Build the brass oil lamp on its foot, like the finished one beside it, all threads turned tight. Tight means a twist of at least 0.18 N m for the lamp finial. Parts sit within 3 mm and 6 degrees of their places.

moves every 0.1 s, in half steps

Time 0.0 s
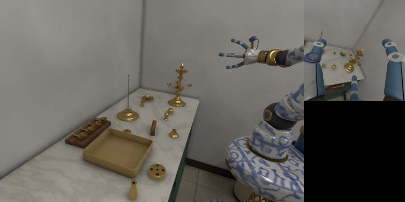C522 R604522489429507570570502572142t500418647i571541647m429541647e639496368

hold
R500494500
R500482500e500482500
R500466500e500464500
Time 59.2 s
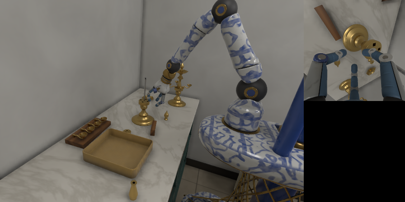C522 R512598492469592522454465581045t500469646i527515647m474515647e571476447

B503519500
B506533500
B508544500
B509549500
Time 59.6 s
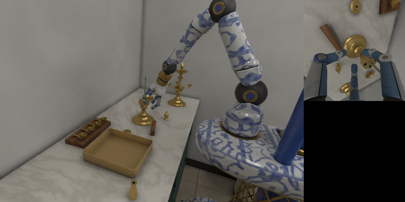C522 R505598479469592522454465581045t500469646i527515647m474515647e565476437

B508549500
B507543501
B506534500
B504522500
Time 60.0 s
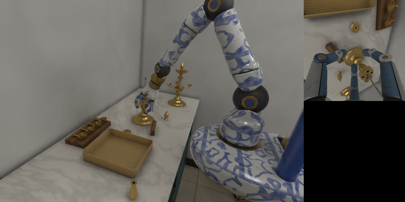C522 R496598464469592522453465581045t500469646i527515647m474515647e555476420

B503510500
B508506500
B518510500
B526517500
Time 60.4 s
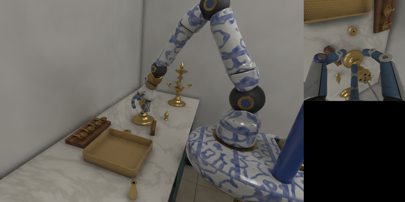C522 R490598463468592522454465581045t500469646i527515647m474515647e550476418

B528519501
B524517500
B514510500
hold
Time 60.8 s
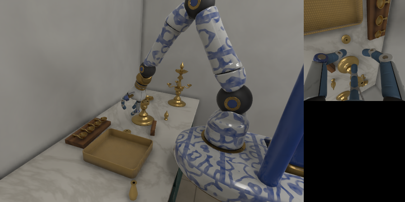C522 R480598459469592522453465581045t500469646i527515647m474515647e539476414

hold
hold
hold
hold
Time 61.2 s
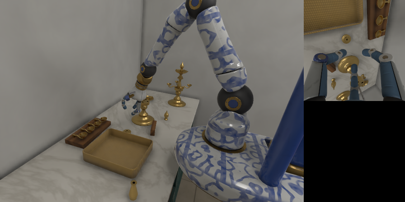C522 R480598460469592522453465581045t500469646i527515647m474515647e539476415

hold
R484504493498502501500
R465510483496506500500
R446516473492514502500
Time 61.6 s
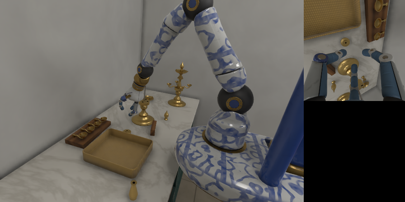C522 R476599457469593521456466583045t500469646i527515647m474515647e537477414

R432518464488524502500
R418520456484532504500
R407520451480538504500
R401522450477544504500
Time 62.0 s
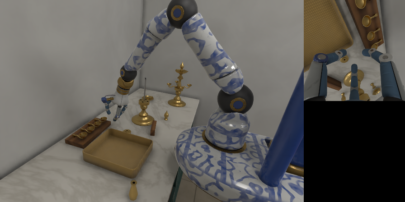C522 R458604448471594516479477595045t500469646i527515647m474515647e524484407

R400522448477546499500
R401526450477544492500
R406530454478542485500
R417532461480538481500
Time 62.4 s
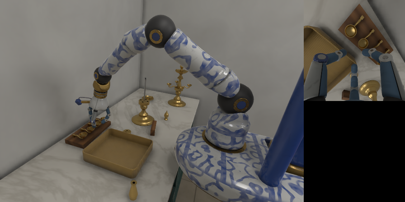C522 R438610438483598508509494599045t500469646i527515647m474515647e508500399

R428528469484534479500
R443526475488526482500
R455522481491520484500
R468518488494516490500
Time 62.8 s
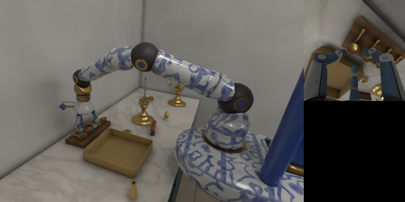C522 R427615433498600501527499596045t500469646i527515647m474515647e497520399

R479514491496510493500
hold
R497500499
hold
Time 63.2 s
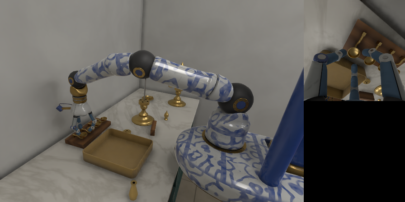C522 R425616432500600500530500595045t500469646i527515647m474515647e496527401

hold
R499512498
R499522498
R499526498
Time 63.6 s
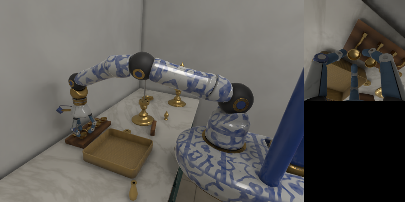C522 R425619432500600500530500595045t500469646i527515647m474515647e495528401

R499522498
R499518498
R500512500
R500506500
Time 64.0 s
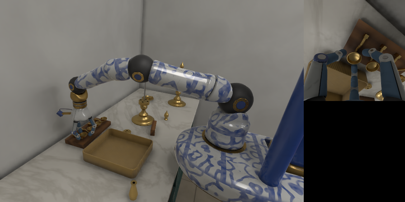C522 R425623432500600500530500595045t500469646i527515647m474515647e495531402

hold
hold
hold
Rt500504500i495497500m505497500
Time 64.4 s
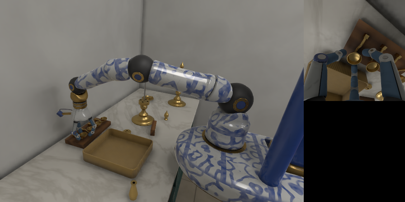C522 R425623431500600500530500596045t500470646i527515647m474515647e495531402

hold
Rt500504500i495497500m505497500
Rt500504500i495497500m505497500
Rt500504500i495497500m505497500
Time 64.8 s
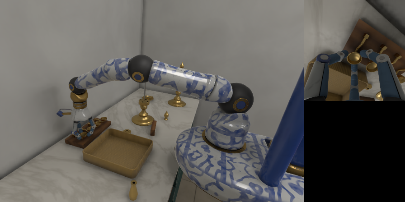C522 R425623431500600500530500596033t500475647i521512647m479512647e495531402

Rt500502501i495497500m502499500
Rt500503499i495497498m505497498
Rt500508496i489494494m511493494
Rt500512495i486492492m516491492
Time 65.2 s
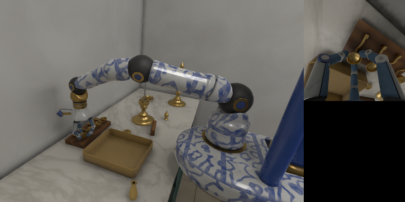C522 R425623431500600500530500596029t500476646i519511647m481511647e495531402

Rt500509496i489494494m512494494
R500492500t500508497
R500478500
R500468500
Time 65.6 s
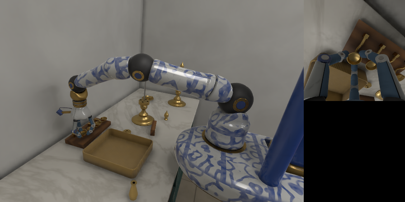C522 R425620431500600500530500596029t500476646i519510646m481511646e495530401

R501468502
R501478502t500509497i488494495m512493495
R500488500t500510496i486493494m513492494
R502496499t500511495i485492492m515491492
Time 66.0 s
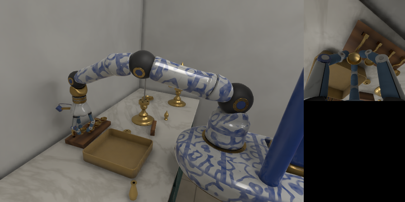C522 R425616431500600500530500596029t500476646i519510646m481511646e496527401

Rt500512495i484492492m516490492
hold
R504494507501496502500
R512486514503488505500
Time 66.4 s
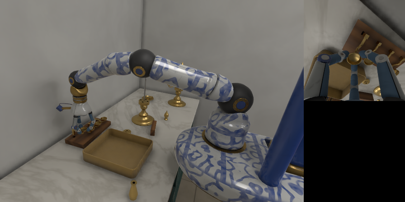C522 R426616432499600500528500596028t500477646i519510646m481511646e496526401

R523474524505474509500
R530462534507458512500
R535450547511444512500
R537442559516432512500
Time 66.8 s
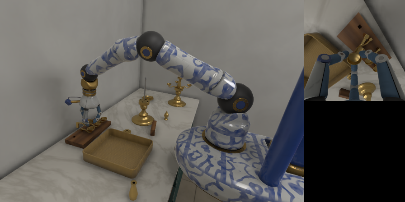C522 R432607441489599505495494600028t500477646i519510646m481511646e501512402

R538440568517426511500
R538440577520422507500
R537440583520422503500
R536442585521422500500
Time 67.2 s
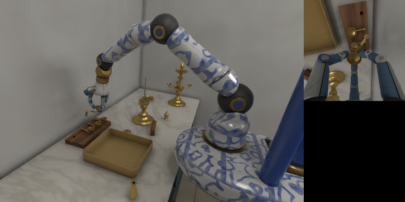C522 R440595457480597510443480580028t500477646i519510646m481511646e512498410

R535446588521424497500
R535450588521424493500
R536454590522424490500
R536458590521422488500
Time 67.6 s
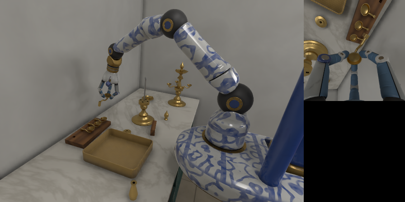C522 R447585476478597514409474534028t500477646i519510646m481511646e520493421

R537462592517422486500
R537468592516422484500
R540474588514420481500
R542480584513418479500
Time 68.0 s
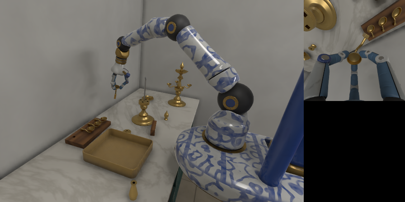C522 R455579494483598513404486475028t500477646i519510646m481511646e525495433

R545492578508418477500
R549502571505418476500
R549512560501422477500
R549524544495428478500
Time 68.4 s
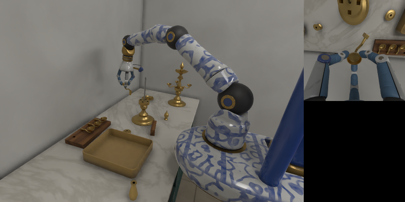C522 R465580508493599508432501426028t500477646i519510646m481511646e527505445

R544532526491440480500
R536534512490454483500
R530528501492468486500
R521522497495480491500
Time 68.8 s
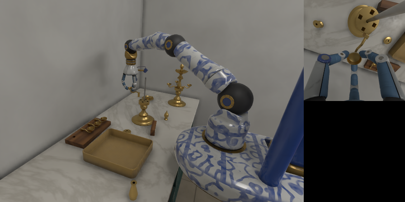C522 R473586510503600501458502409028t500477646i519511646m481511646e527513451

R513514495497488495500
hold
hold
R500498500
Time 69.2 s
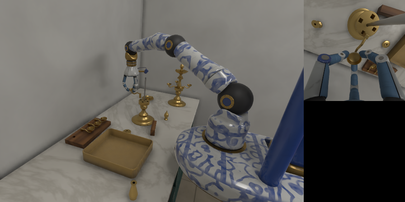C522 R474588510504600500462502408028t500477646i519511646m481511646e527514452

hold
R501502502
R504510503500498500500
R505514502
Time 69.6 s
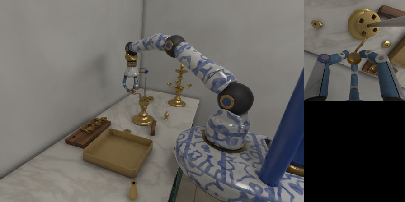C522 R475589510504600500463501407028t500477646i519511646m481511646e527514452

R504514500
R501512502
R500512500
R500510500
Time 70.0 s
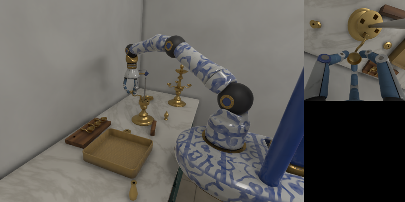C522 R475592510504600500463502407028t500477646i519510646m481511646e528514452

hold
hold
hold
R502506499
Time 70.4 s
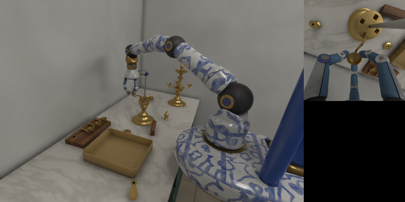C522 R475592510504600500463502407028t500477646i519510646m481511646e528515452

R502514499
R500516500
R500514500
R500510500
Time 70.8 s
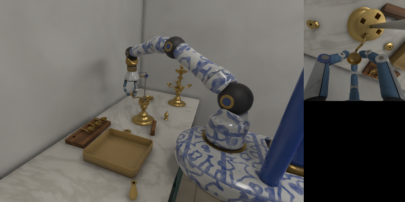C522 R475596510504600500463502407028t500477646i519510646m481511646e527515453

R500506500t500509496i488494495m512493494
Rt500503499i496498499m504498499
Rt500499500i501500500m499500500
Rt500499500i501501500m499500500
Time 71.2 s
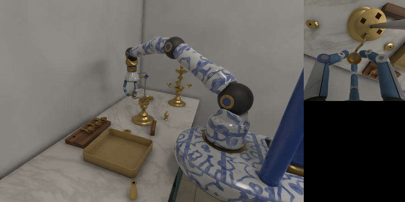C522 R475596510504600500463502407032t500475646i520511646m479511647e527516453

Rt500498500i501501500m499501500
Rt500498500i502501500m499501500
Rt500495500i506503500m494504500
Rt500495500i506504500
